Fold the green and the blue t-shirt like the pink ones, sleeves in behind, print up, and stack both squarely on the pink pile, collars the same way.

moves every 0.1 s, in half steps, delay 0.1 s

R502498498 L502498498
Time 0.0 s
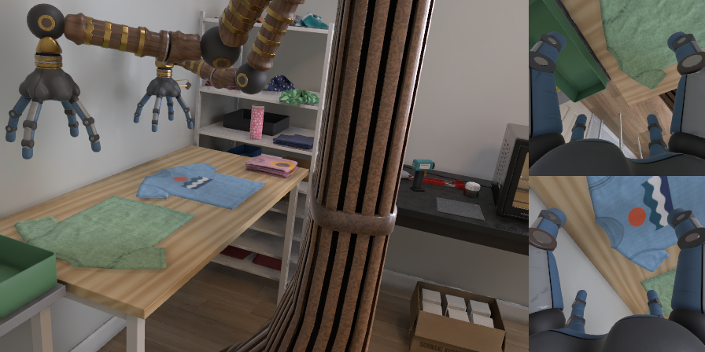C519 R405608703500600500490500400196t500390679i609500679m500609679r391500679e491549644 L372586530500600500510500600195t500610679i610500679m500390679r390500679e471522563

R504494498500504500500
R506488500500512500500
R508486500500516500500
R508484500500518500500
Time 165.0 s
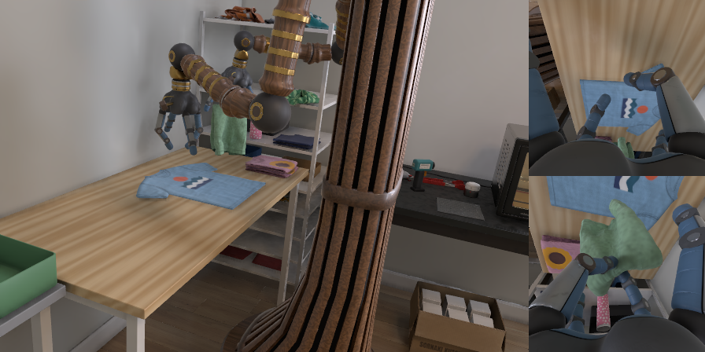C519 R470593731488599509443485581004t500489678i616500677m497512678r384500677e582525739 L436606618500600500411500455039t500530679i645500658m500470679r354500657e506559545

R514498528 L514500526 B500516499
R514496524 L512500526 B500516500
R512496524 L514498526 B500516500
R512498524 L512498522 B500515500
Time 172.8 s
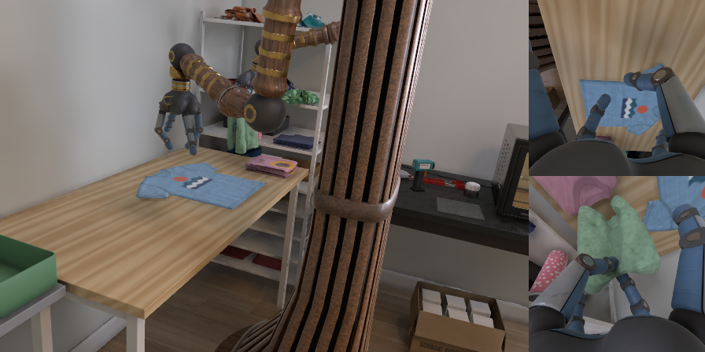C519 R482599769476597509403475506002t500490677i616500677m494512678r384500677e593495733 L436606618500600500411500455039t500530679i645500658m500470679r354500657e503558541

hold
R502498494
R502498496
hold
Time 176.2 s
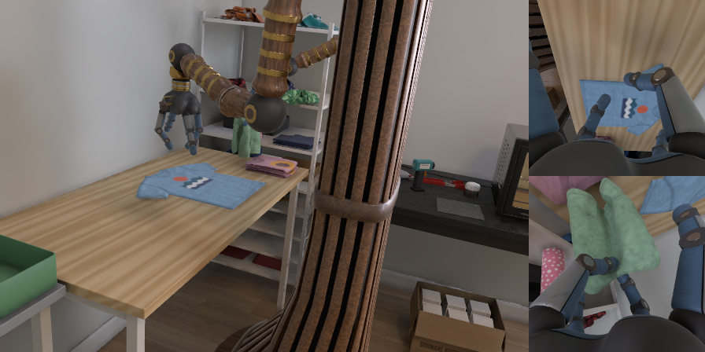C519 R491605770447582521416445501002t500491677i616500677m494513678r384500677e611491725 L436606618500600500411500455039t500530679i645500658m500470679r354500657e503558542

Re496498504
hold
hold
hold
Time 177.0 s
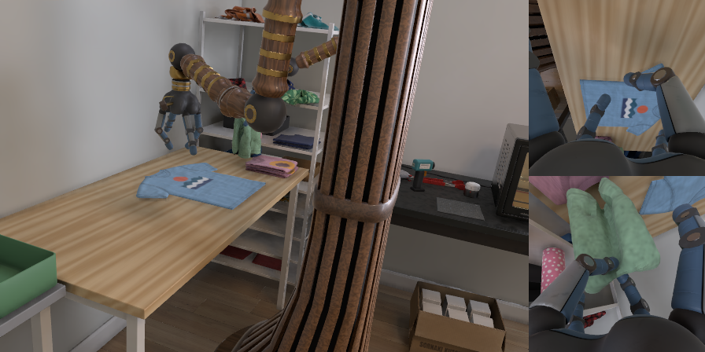C519 R491605770447582520416445501002t500491677i616500677m494513678r384500677e611490726 L436606618500600500411500455039t500530679i645500658m500470679r354500657e503558542

hold
hold
hold
hold
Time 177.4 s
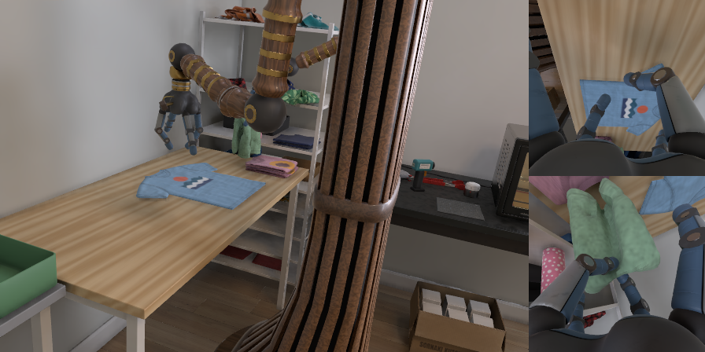C519 R491605770447582520416445501002t500491677i616500677m494513678r384500677e611490726 L436606618500600500411500455039t500530679i645500658m500470679r354500657e503558542

hold
R498498496 B500500499
R494498496 B500500498
R490496494 B500500496
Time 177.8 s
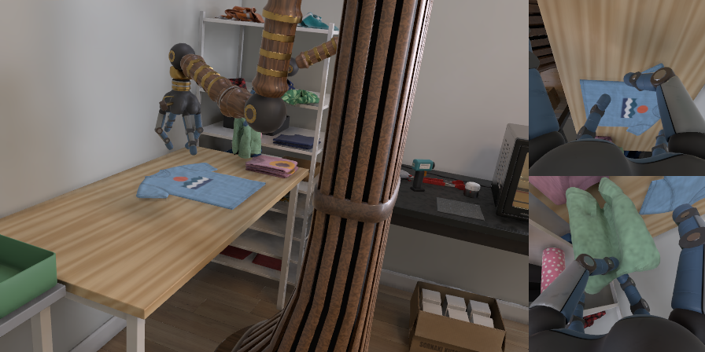C519 R491605770447582521416445501002t500491677i616500677m494513678r384500677e611490726 L436606618500600500411500455039t500530679i645500658m500470679r354500657e503558542

R488496492500498500500 B500500495
R484498492 B500500494
R480498492500496502500 B500500492
R476498490 B500500490
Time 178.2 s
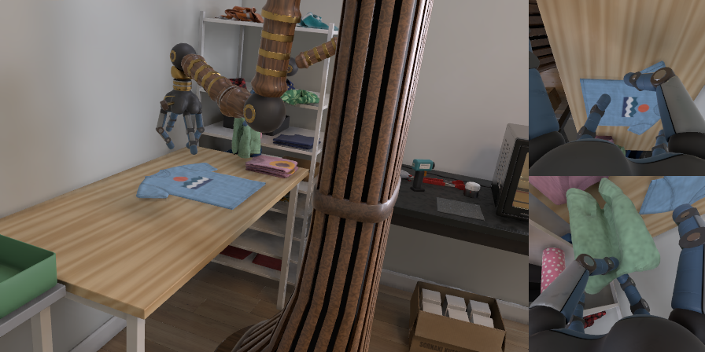C519 R490605770447582521416445501002t500491677i616500677m494513678r384500677e611491726 L437606620500600500410500457039t500530679i645500658m500470679r354500657e502558542

R474498488502496500500 B500500489
R470496486502494500500 B500500489
R466496486500494500500 B500500487
R462498486500494500500 B500500485
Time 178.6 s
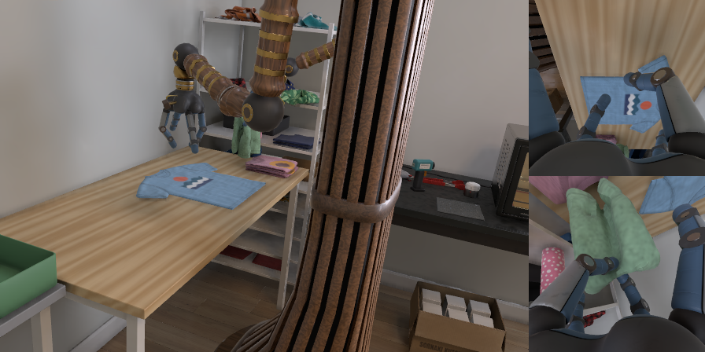C519 R491605770446582521416445501002t500491677i616500677m494513678r384500677e612493725 L438606624500600500408500460039t500530679i645500658m500470679r354500657e501558544

R458498485500494500500 B500500484
R458496483500494500500 B500500484
R454496481500492500500 B500500483
R450496481500492502500 B500500481
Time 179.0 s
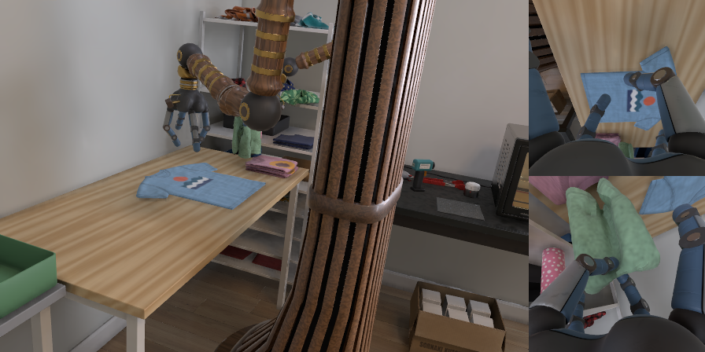C519 R491605770447582521416445501002t500491677i616500677m494513678r384500677e613494726 L440606629500600500407500464039t500530679i645500658m500470679r354500657e499558546

R448496479502492502500 B500500480
R448498479502492500500 B500500479
R446496479500492500500 B500500479
R442496479500492500500e452500527 B500500478
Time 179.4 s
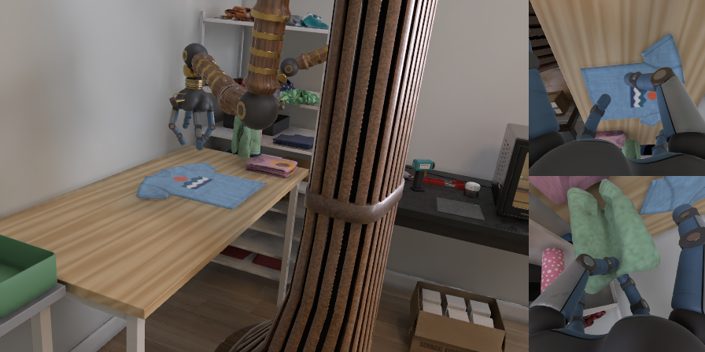C519 R491605770446582521416445501002t500491677i616500677m494513678r384500677e615496725 L444606635500600500405500470039t500530679i645500658m500470679r354500657e498558549

R440498479500492500500 B500500478
R440498477500490500500 B500500477
R440496475500490502500 B500500477
R438496477502492502500 B500500476
